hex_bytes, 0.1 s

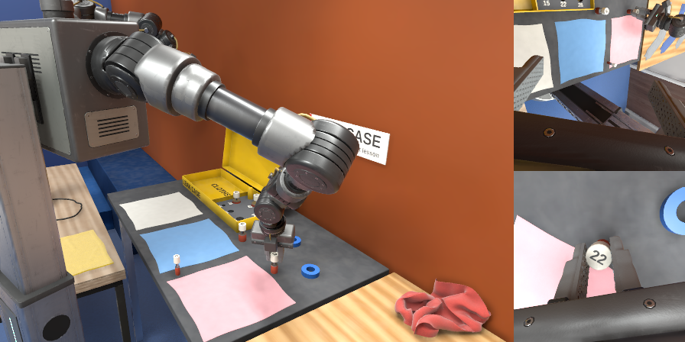R 56 574 879, 8 94 33, 97 0 -23, 23. L -268 171 1350, 39 76 -52, 20 -62 -76, 110. Base. Camera 1427, 0 34 94, 100 -1 0

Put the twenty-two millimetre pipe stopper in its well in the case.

827801794800800800D78800800800800800800001800800800
